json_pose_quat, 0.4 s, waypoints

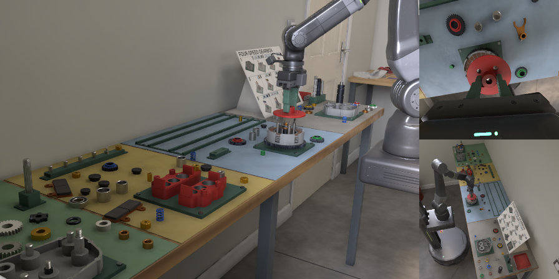R 410 129 980, -1 -1 -100, -11 -99 1, 33. Base. Camera -154 1511 1283, 51 -81 -27, -84 -54 3
{"arm": {"position": [0.410, 0.129, 0.980], "rotation": [0.005, 0.999, -0.053, -0.003], "gripper": 0.033}, "base": [0.000, 0.000, 0.000]}

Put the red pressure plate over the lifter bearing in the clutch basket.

{"arm": {"position": [0.408, 0.150, 0.980], "rotation": [0.001, 0.998, -0.061, -0.002], "gripper": 0.000}}
